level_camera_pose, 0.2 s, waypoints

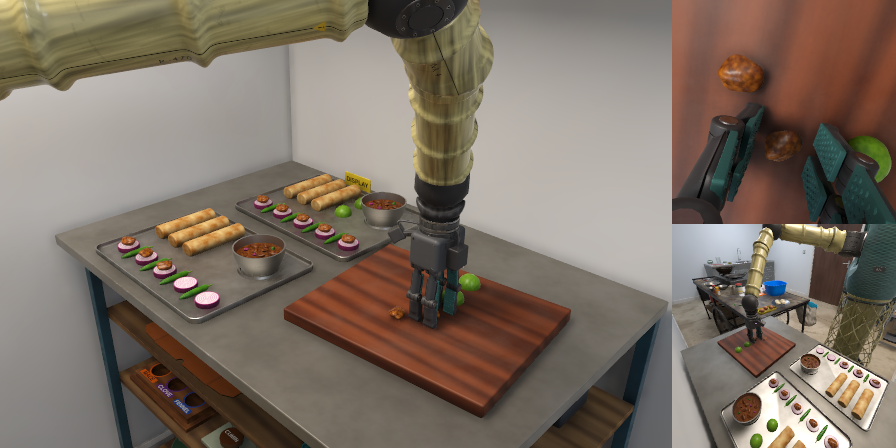R 163 596 915, 0 100 0, 69 0 73, 45. Base. Camera 639, 0 43 90, 100 0 0
R541649479500600500569500573045 B500500500

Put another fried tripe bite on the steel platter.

R541649479500600500569500573024
